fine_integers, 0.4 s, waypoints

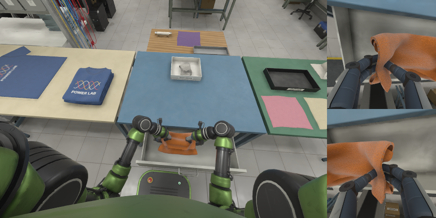R 357 -149 838, 0 14 -99, 3 -99 -14, 5, tips 0 -16 144, 12 7 145, -12 6 146. L 357 32 837, 0 -13 -99, 0 -99 13, 4, tips 0 12 144, 12 -9 146, -12 -9 145. Base. Camera 114 6 1602, 51 5 -86, 9 -100 0
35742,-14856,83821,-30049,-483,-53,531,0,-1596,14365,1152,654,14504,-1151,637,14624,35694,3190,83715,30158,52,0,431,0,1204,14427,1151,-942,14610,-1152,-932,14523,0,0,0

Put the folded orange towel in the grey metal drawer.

34888,-15114,71637,-30560,-748,126,45,0,1129,12845,1152,-1398,13427,-1151,-1701,13309,34836,2917,71445,30436,45,-54,23,0,-1699,12660,1151,1444,13403,-1151,1130,13427,6,-1,-3
